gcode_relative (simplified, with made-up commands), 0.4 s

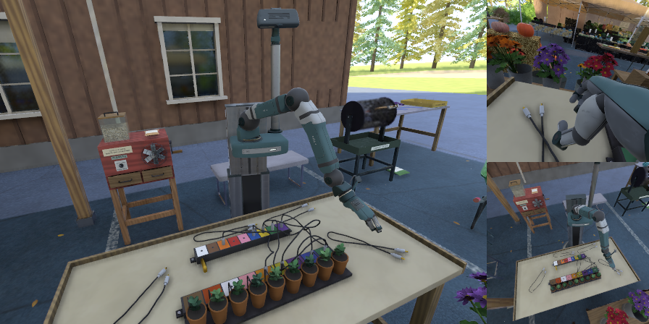R 620 387 118, 4 50 -87, 100 0 5, 27, tips 16 18 106, 16 76 107, 6 43 74. Base. Camera 1317 -181 712, -93 10 -37, 13 99 -5

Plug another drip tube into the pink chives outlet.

G91 G1 X-1.8 Y79.6 Z-40.6 A1.9 B-0.1 C4.2 S27.2
